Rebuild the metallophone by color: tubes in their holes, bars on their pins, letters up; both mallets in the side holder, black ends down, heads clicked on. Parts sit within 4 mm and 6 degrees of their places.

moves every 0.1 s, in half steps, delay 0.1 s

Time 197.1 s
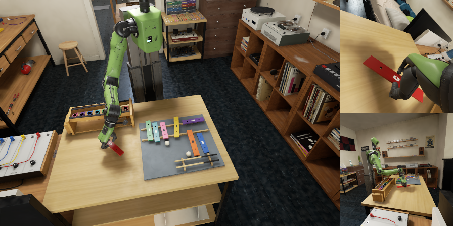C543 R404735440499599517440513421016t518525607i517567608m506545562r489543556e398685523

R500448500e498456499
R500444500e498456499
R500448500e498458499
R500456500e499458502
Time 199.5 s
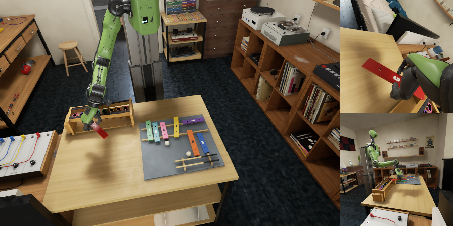C543 R384706449501599517431513429016t516525607i517567608m506545562r489543556e387657533

B486501437
R500498502 B484501432
B484501427
B483501423
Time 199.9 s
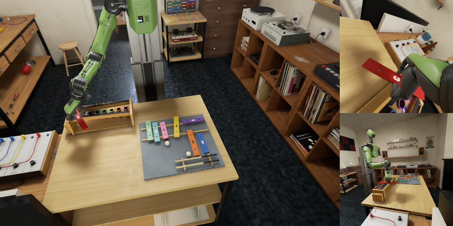C543 R353706470504599516419513443016t516525607i517567608m506545562r489543556e372657552

R500498500498500500500 B482501420
R500498500 B482502418
B482502416
B481502418
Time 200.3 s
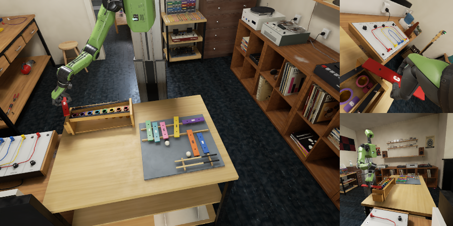C543 R321706504507599514408512464016t516525607i517567608m506545562r489543556e359657579

B481502419
B482502420
B483502423
B484501428
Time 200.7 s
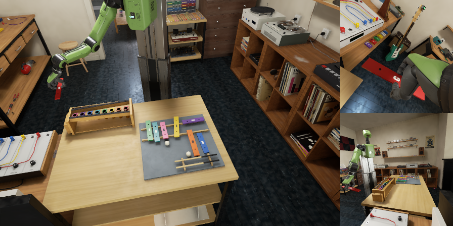C543 R297706547511599512402512488016t516525607i517567608m506545562r489543556e352657610

B485501433
R502498499 B486501436
B487501441
B489501449
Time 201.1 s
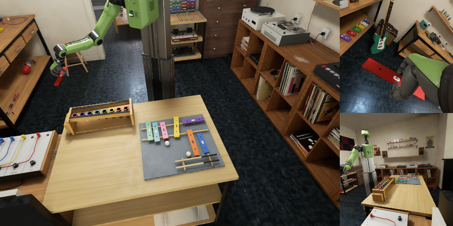C543 R285706587513599509401512508016t516525607i517567608m506545562r489543556e353657637

R501498499t501510496 B490501456
B492501464
B494501473
R500498497 B496501481
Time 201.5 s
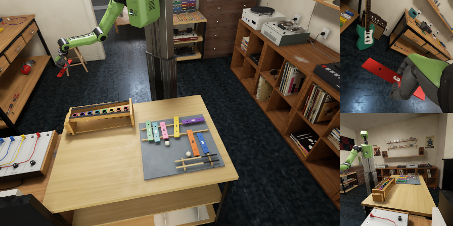C543 R283706614514599507403512522016t516525607i517567608m506545562r489543556e356657654

B498501489
R500498497 B497501498
B490501509
B479500523
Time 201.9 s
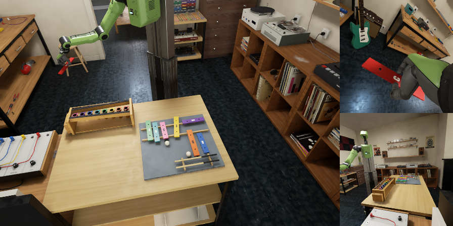C543 R282706620514599507404512525016t516525607i517567608m506545562r489543556e357657658

R506496502 B467499539
B456498551
R507494501500498500500 B446497559
B440497566
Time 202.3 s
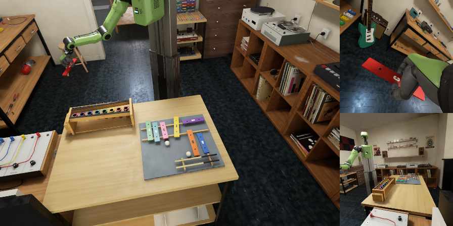C543 R293706615514599508402513517016t516525607i517567608m506545562r489543556e365657660

B436496570
B435495571
R499500498 B435495571
B439495566
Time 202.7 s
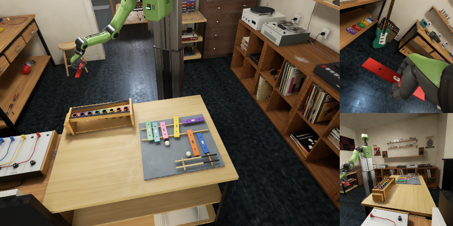C543 R318706606512599511401513496016t516525607i517567608m506545562r489543556e379657664

B445496559
B452497549
R497502499 B461497538
R497502499 B472498528
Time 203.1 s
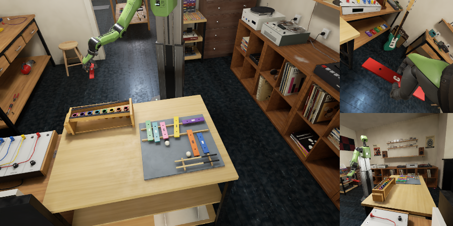C543 R341706602510599513403512479016t516525607i517567608m506545562r489543556e391657669

B485498514
R497502497500502500500 B498499505
B510499509
B522499521
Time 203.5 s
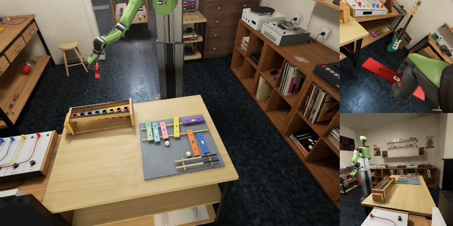C543 R348705602509599513404512474016t516525607i517567608m506545562r489543556e394657672

R502502493 B534500536
R504500492 B544501550
B552502558
R503500495 B559503563
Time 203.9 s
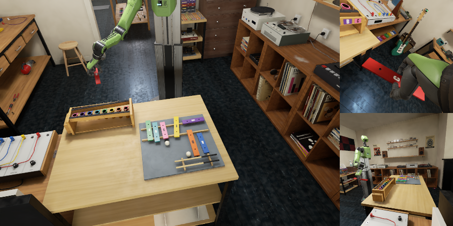C543 R355706577508599513407512466016t516525607i517567608m506545562r489543556e395657650

B564503568
R504498497 B565504569
B565504570
R504498500500498500500 B563504567
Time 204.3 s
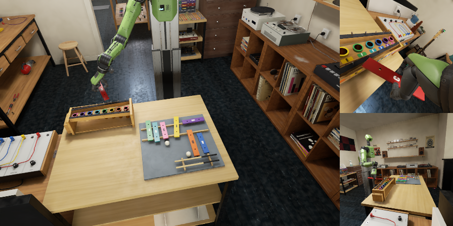C543 R379706528506599515415513449016t516525607i517567608m506545562r489543556e404657608

B558504561
R500498504500500500500 B551503554
B542503543
B532502532
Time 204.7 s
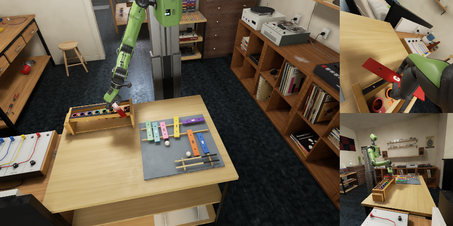C543 R411706486503599516426513434016t516525607i517567608m506545562r489543556e421657569

B520502519
B508501506
R495496507
hold
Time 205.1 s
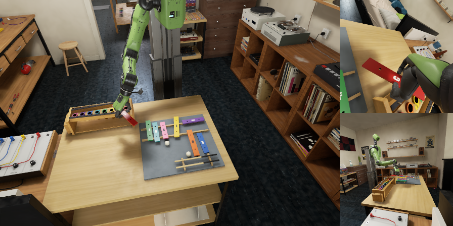C543 R424706471501599517430513429016t516525607i517567608m506545562r489543556e429657556

hold
hold
R505500497
hold
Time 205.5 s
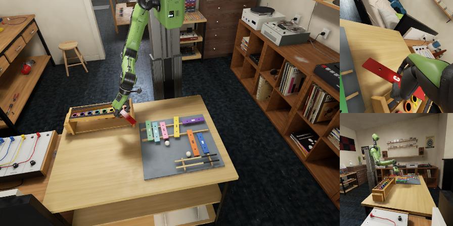C543 R423706473501599516430512429016t516525607i517567608m506545562r489543556e428657556

hold
hold
hold
R498498514498508500500 B500500500
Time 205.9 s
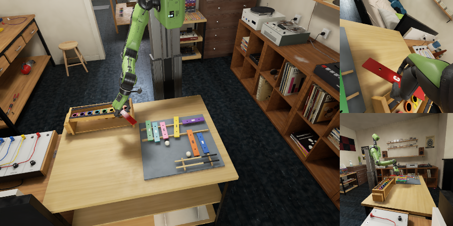C543 R423706473501599516430512429016t516525607i517567608m506545562r489543556e428657556

R495498530496518499500
R493496543492526499500
R492494551492532499500
R491496555492534499500
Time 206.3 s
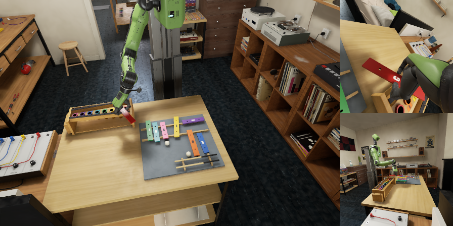C543 R422706478504599513423511438016t516525607i517567608m506545562r489543556e425658561

R493496554492534499500
R495496554492534499500
R495498556492532499500
R494500558490532500500
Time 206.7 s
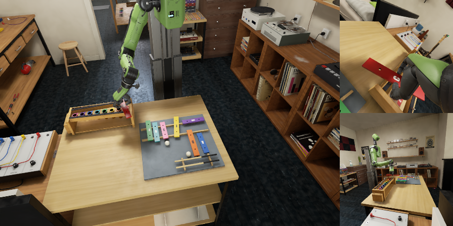C543 R421705489507600505409508459016t516525607i517567608m506545562r489543556e420660570

R495504556492530499500
R497516544494524499500
R497526528496516497500
R500522514498508498500
